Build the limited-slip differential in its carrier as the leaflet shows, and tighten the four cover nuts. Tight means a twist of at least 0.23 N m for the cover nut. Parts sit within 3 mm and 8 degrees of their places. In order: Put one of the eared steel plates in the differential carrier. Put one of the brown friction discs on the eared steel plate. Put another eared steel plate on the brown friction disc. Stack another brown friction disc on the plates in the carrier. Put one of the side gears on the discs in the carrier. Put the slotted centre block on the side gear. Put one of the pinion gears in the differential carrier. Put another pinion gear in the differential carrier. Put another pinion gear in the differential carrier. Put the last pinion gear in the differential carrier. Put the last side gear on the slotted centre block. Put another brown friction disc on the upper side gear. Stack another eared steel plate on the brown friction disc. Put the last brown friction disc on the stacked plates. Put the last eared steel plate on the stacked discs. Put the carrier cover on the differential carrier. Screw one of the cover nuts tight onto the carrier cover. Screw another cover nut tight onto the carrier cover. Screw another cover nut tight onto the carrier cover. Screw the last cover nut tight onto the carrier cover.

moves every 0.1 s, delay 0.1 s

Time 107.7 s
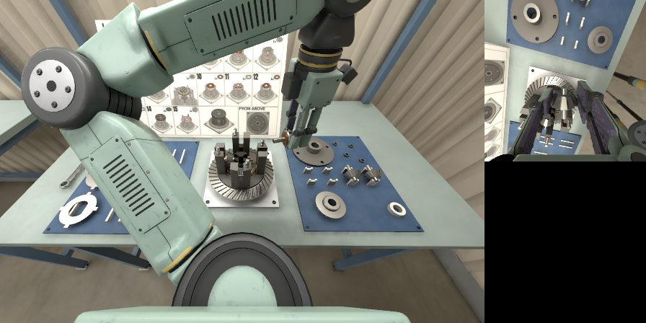C550 R528562327501600501533500406041e446529307 E500550

R461499501499455501500
R460499501500455501500
R460499500500455501500e477501466
R462502500500455500500e479505469
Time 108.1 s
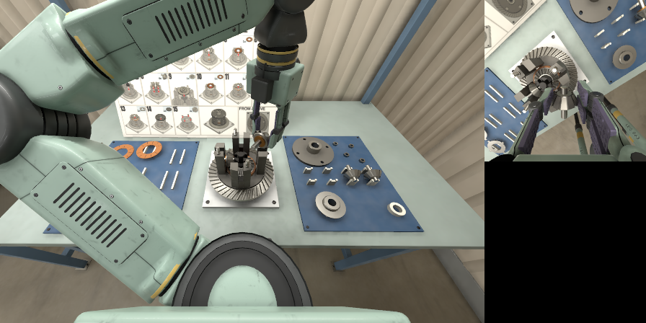C550 R512561327500600500584500446041e435528292 E500550

R466508501500458500500e482508474
R478517500500470501500e486514487
R490524500500482501500e490514496
R498523501
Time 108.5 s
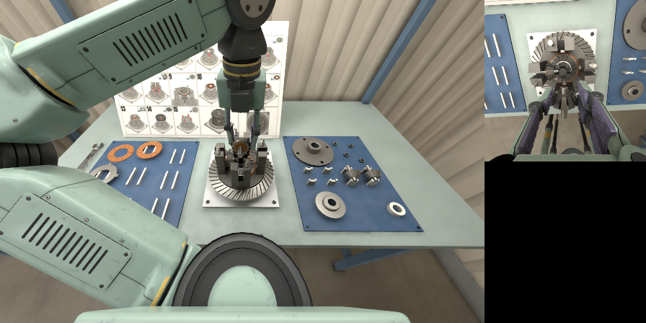C550 R500567327500600500600500496041e427533282 E500550

R500516500500498500500
R501507499
R500501500
hold
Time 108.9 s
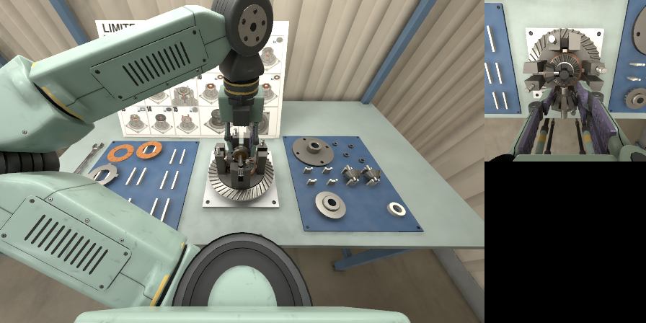C550 R499573327500600500600500499041e425536281 E500550

hold
R500505500
R500511500
R500516500
R500518500
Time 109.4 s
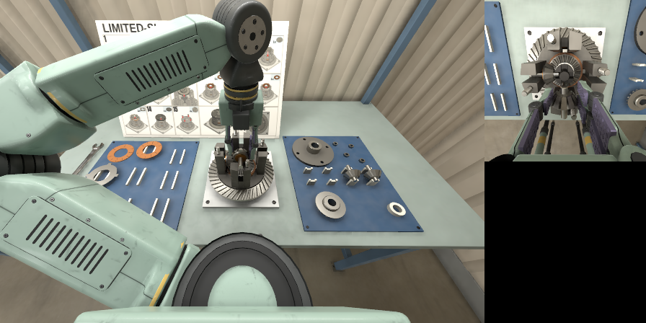C550 R500576327500600501600500499041e425537282 E500550

R499520499
R500519498
R500517498
R500514500
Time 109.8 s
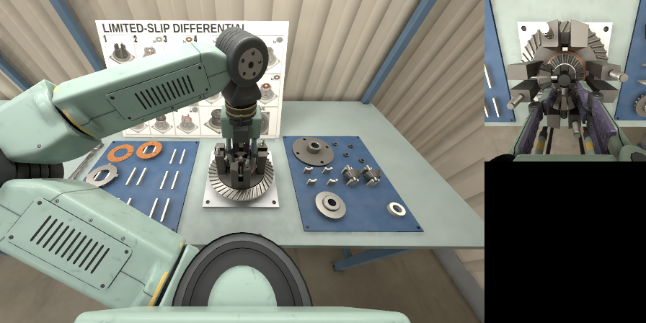C550 R499584327500600500600500499041e423540282 E500550

R500509500
R500504500
hold
hold
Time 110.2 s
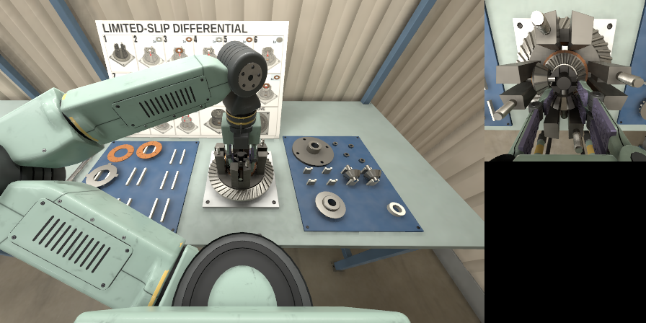C550 R499588327500600500600500499041e422542282 E500550

R500500500
hold
hold
hold
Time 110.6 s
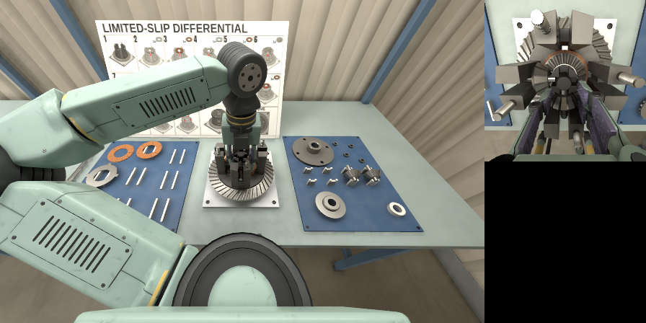C550 R499588326500600500600500499041e422542282 E500550

R500500500499500500510
R501500501499500500505
R501500501500500500500
hold
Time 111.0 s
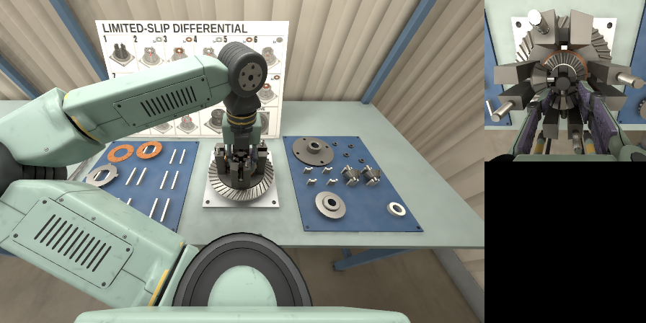C550 R500588326500600499600500499045e422542282 E500550

hold
hold
R499500500
hold
hold
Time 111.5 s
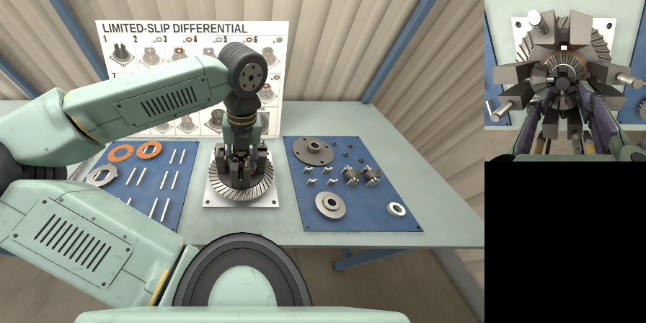C550 R500589327500600500600500500046e422542282 E500550

hold
R499486501
R500471501
R501457500
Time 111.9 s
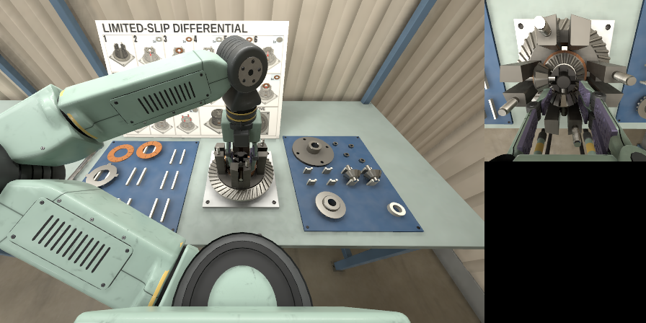C550 R500585327500600500600500500046e423541282 E500550

R506452499500500500503
R525462500e521476516
R546477500e529484538
R560492500e536495556
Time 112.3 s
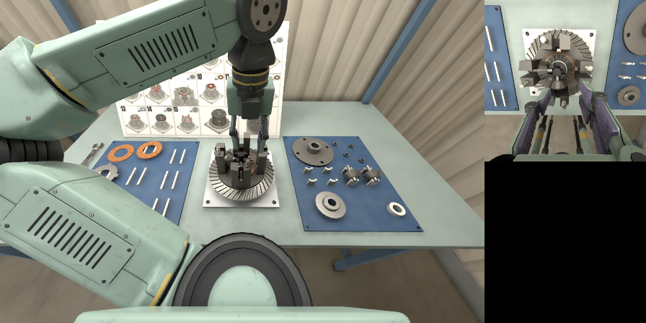C550 R506568327501600500600499500049e428532284 E500550

R563501499500501500500e541498556
R561508499e544502553
R562512499e548511555
R561519499e549510547
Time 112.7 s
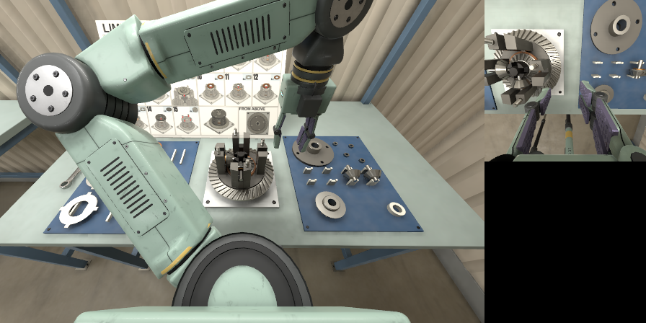C550 R532568326500600500600500499049e445531306 E500550

R559524499e551514542
R559526499e552512536
R558527500500501499500e551507527
R556527500e552514525
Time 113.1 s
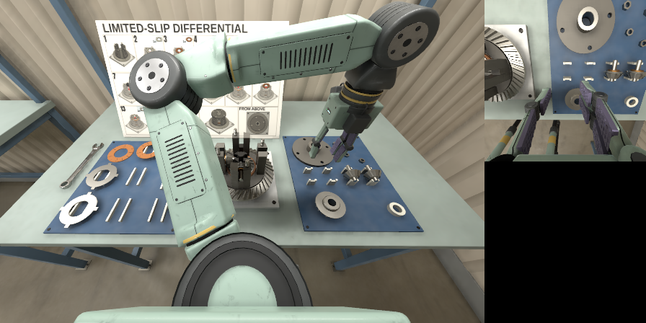C550 R558578326499600500600501499049e467536325 E500550

R556527499e554521524
R553525499e550516517
R546522500e542508509
R535517500e532506505
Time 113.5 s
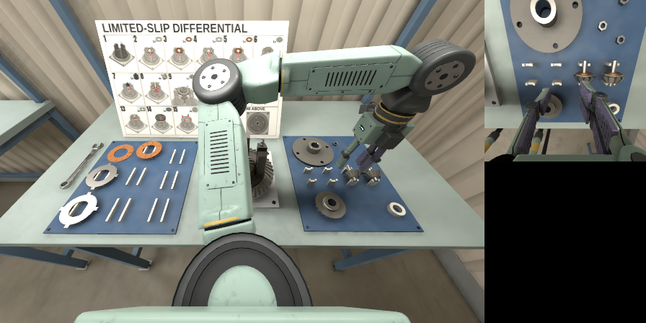C550 R580589325499600499600501498049e489541334 E500550

R524512500
R513507500
hold
R500500501
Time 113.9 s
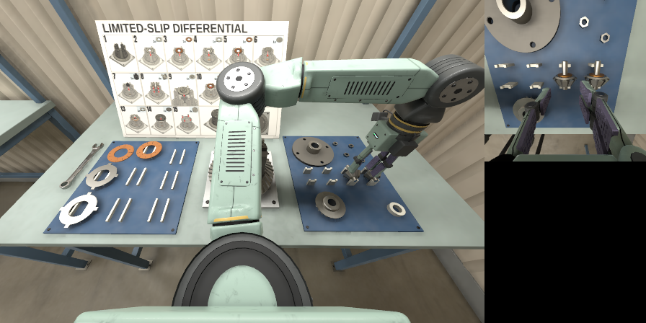C550 R589593325500600500600500498049e500543335 E500550

hold
hold
hold
R501506500
R501513501500499500500
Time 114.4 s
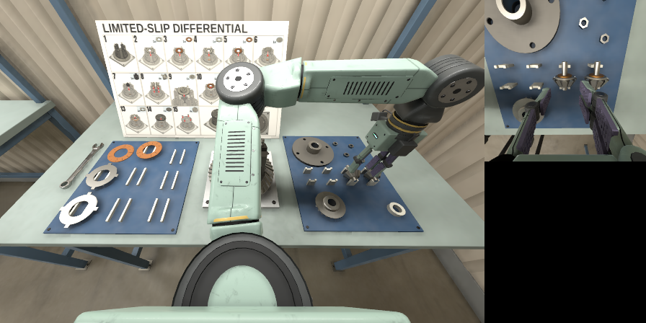C550 R589593325500600500600500498049e500543335 E500550

R501518501
R500518500
R500515500
R500511500
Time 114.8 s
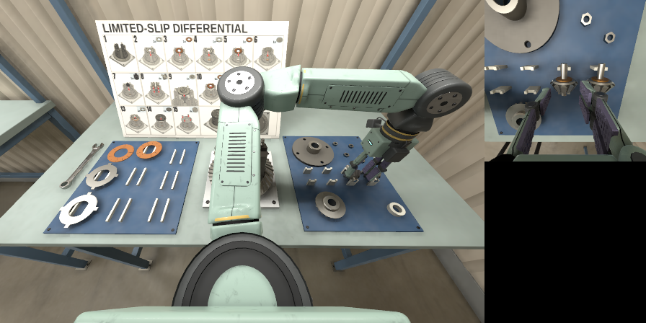C550 R590600326500600500600500499049e500546336 E500550

R500507500
R500503500
hold
R500500500500500500487
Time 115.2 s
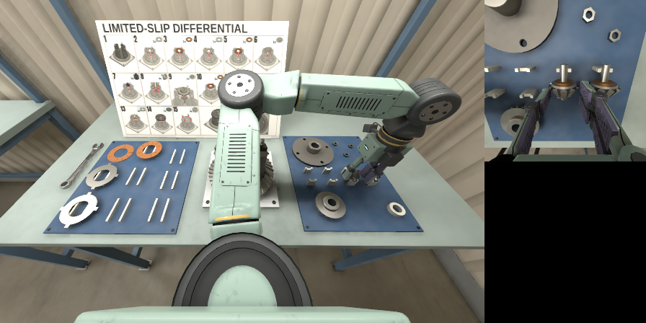C550 R590603326500600500600500499049e500547337 E500550

hold
hold
R500500500
hold
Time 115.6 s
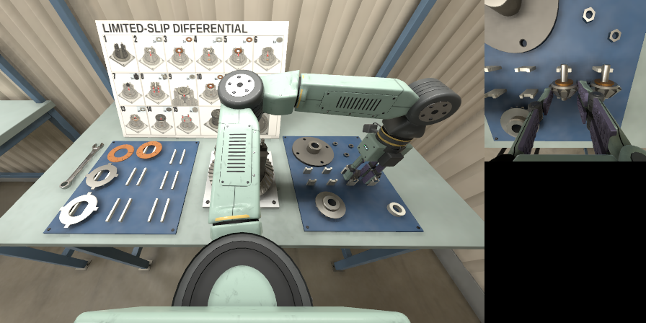C550 R590603326500600500600500499042e500547337 E500550

hold
R500499500500500500490
R500495500
R500489500
R500480500
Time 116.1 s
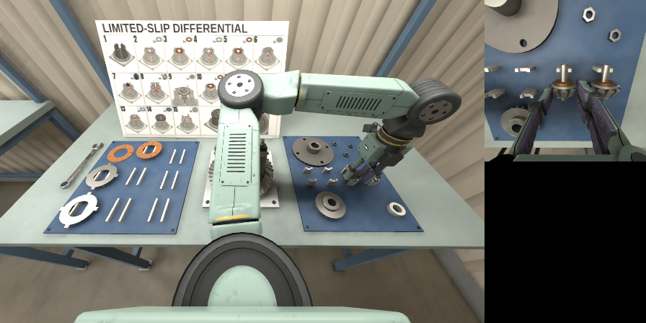C550 R590602326500600500600500499041e500547336 E500550

R500472500
R500470500
R500472499
R500482500
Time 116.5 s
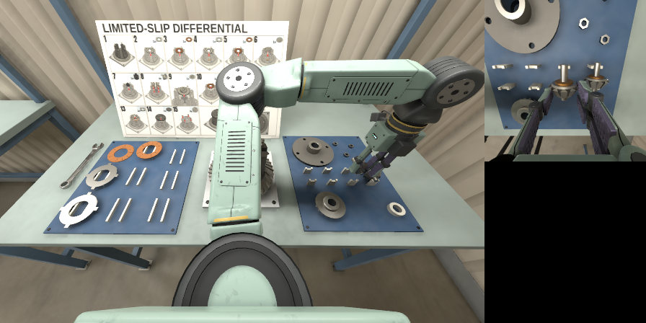C550 R589592326500600500600500499041e500542335 E500550

hold
hold
hold
R489494501
